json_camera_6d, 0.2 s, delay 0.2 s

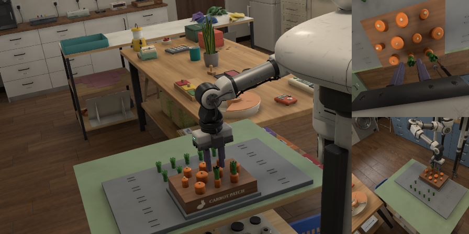R 119 145 1234, 12 91 39, 93 -24 27, 32. Base. Camera 784, -12 -91 -39
{"arm": {"position": [0.119, 0.145, 1.234], "rotation": [-0.341, -0.332, 0.879, 0.932, -0.242, 0.270], "gripper": 0.032}, "base": [0.000, 0.000, 0.000]}

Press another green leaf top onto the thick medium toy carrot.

{"arm": {"position": [0.077, 0.117, 1.285], "rotation": [-0.340, -0.334, 0.879, 0.932, -0.242, 0.268], "gripper": 0.032}, "base": [0.000, 0.000, 0.000]}
